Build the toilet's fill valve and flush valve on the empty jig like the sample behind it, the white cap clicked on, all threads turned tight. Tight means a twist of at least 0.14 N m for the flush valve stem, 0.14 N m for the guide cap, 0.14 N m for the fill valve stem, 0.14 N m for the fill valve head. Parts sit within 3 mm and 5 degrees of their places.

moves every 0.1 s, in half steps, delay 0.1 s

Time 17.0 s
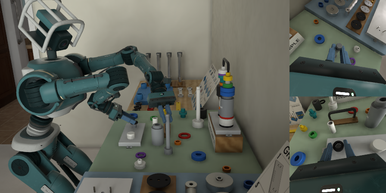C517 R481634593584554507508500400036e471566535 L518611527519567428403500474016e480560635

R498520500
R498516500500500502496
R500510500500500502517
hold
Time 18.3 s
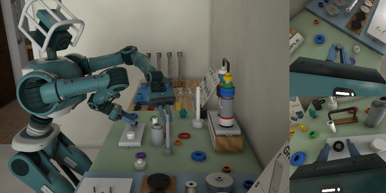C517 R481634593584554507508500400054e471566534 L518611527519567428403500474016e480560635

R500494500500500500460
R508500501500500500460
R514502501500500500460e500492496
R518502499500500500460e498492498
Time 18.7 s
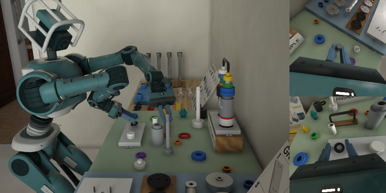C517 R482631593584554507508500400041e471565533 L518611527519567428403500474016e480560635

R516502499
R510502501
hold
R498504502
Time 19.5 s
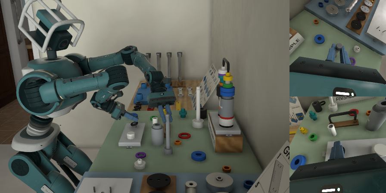C517 R485633593584554507508500400000e471565533 L518611527519567428403500474016e480560635

R504506500
hold
R502498500
R502490500
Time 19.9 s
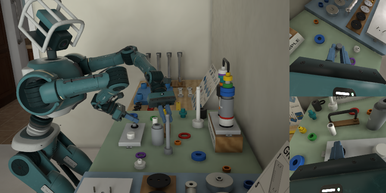C517 R485635593584554507508500400000e471566533 L518611527519567428403500474016e480560635

R500480500
R498474500
R498476500500500500540
R492488499500500500540
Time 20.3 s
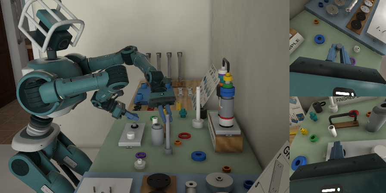C517 R485631593584554507508500400000e471563532 L518611527519567428403500474016e480560635

R486502499500500500540
R480510501500500500540
R480510499498500500537
R488506499
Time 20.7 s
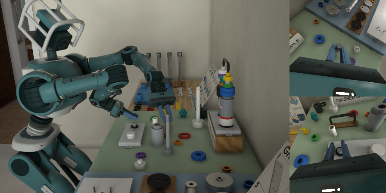C517 R483630593584554507508500400026e471564533 L518611527519567428403500474016e480560635

R496502500500500500500
hold
hold
hold
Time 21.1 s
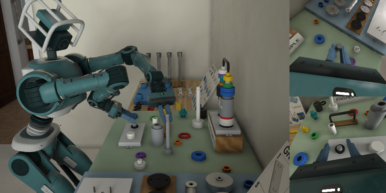C517 R481631593584554507508500400054e471564534 L518611527519567428403500474016e480560635

R494488500
R486474497e496480502
R484466493500502506500
R489462483497506514500
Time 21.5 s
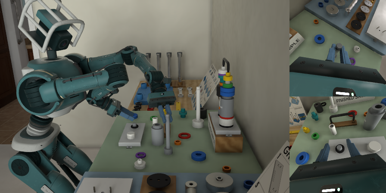C517 R479628592584555507508500400054e470563534 L518611527519567428403500474016e480560635

R499444462496510522500
R506424440496512524500
R512414425496514522500
R512412419495514518500
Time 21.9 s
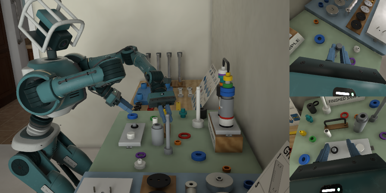C517 R479614582575566499501498400054e469555521 L518611527519567428403500474016e480560635

R514412417495514514500
R515414413493514512492e449458408
R515416409493516508500e444462414
R515418405494518506500e442472419
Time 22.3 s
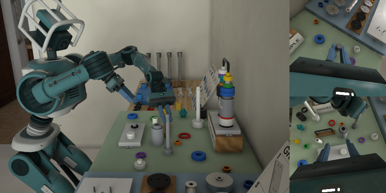C517 R482596564567573489491493401048e460545499 L518611527519567428403500474016e480560635

R518424399494518504500e440480423
R520432395492520499500e429472431 L500498500
R522442389492524497500e429478434 L500486500
R527456386494526496500e439502437 L494472502500502500500
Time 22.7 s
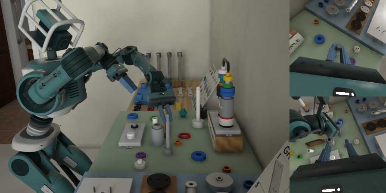C517 R486580542564573476477488403046e446540482 L518611527519567428403500474016e480560635

R537474382499526492500e448524438 L469468512500508500500
R543492381501526490500 L438472523500512500500
R551510383503526490500 L414468544498512500500
R556522390505524488500 L401466561500512500500e474436574
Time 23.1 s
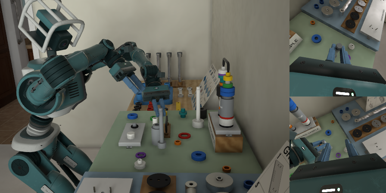C517 R495576518562570464459490409046e434543469 L509604530515567427402500480016e479555640

R558530400507522488500 L408466579500510500500
R555532410507520488500 L421466594500508500500
R543526433505516492500 L442466610500506502500
R529516460502510494500 L461470617502506502500
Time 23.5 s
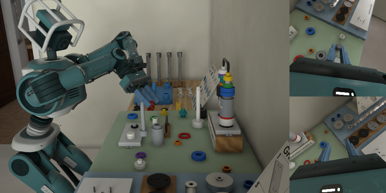C517 R506582497561567458445498417046e428553461 L492597548511566426401501486016e472543658

R515508483 L481472625500506500500
L495476626500506500500
L503482625e442548606
L505486615502504502500e441544588
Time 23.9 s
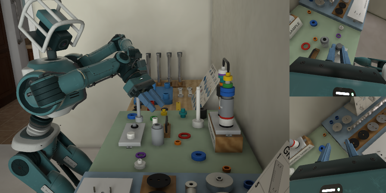C517 R509583494561567457442499418046e428555460 L488591574508566425401500489016e462548685

L506490587502504500500e453536563
L506494557500504500500e469522536
L504498528
hold
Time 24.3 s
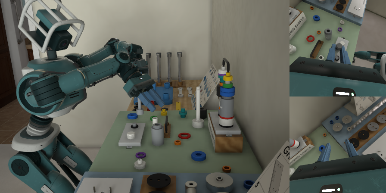C517 R509583494561567457442500418046e428555460 L489589591506566425400500492016e452556699

hold
hold
hold
L486504497
L470510496502500500500
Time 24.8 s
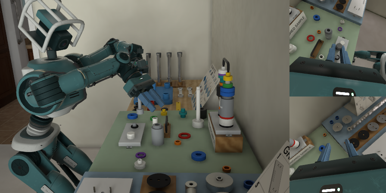C517 R509583494561567457442499418046e428555460 L489589591506566426400500492016e451556699

L464530495
L466548495
L478548496
L492536499
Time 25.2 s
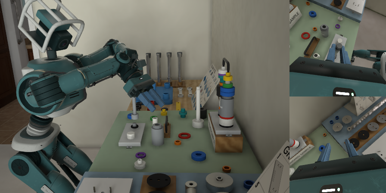C517 R509583494561567457442499418046e428555460 L482597590506567426400500492016e450557701

L500530500
L500524500
L500514500
hold
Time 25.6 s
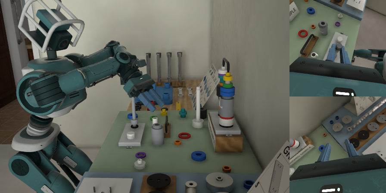C517 R509583494561567457442499418046e428555460 L481602590506567426400500492016e450559701

hold
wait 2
L502502502500500500510
L502502502500500500508
hold
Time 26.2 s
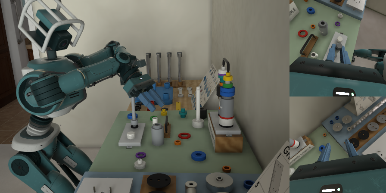C517 R509583494561567457442500418046e428555460 L481603590506567426400500492021e450560701

hold
R508506501 L500498498516500501500
R520518499 L500498500542500505500e530432448
R542538499e523502512 L500498500564490509500
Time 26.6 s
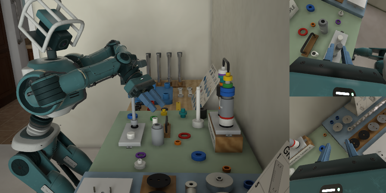C517 R510584494561567457443500418046e428555460 L481603590505573432400500492024e451558700

R568560499e542504523 L500498502577472512500
R586574500498500500500 L502500506581450518500
R594582499 L502502506574430526500
R596584499 L498502506552412526500
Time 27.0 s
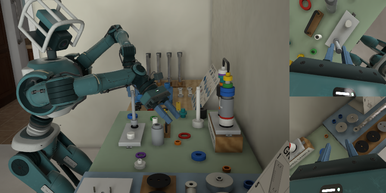C517 R525597494560567456442499418046e437557465 L482603591505598482406499465024e459535677

R598584499 L498500502523398516500e489456433
R598582501 L500500502506392504500
R600582501 L500500500500390500500
R598580501500500498500 L500500498500390500500
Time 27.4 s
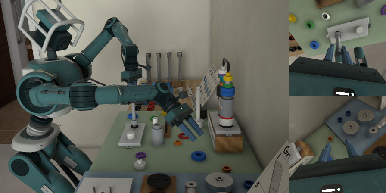C517 R547615494560567457442499418046e450565475 L481603592500600500455500411024e458524660

R596578501e558548577 L498500500500388500500e470464472
R580564502 L500500500500388500500e477474480
R556544502 L500500500500390500500e489488489
R530524500 L500500500500390500500e494494496
